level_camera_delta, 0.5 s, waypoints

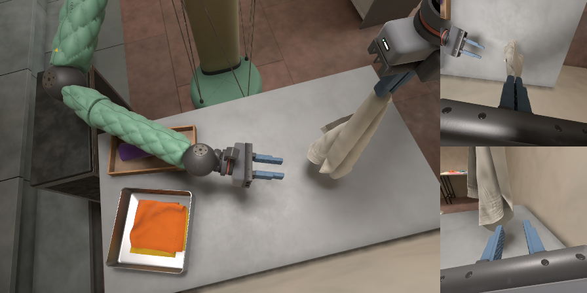R 91 630 169, 98 16 -9, -5 -24 -97, 34. L 229 350 222, 1 100 0, 99 -1 14, 2. Base. Camera 830, -9 93 35, 99 10 0

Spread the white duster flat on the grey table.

R560502500467495496499 L500500500500500500498 B500500500
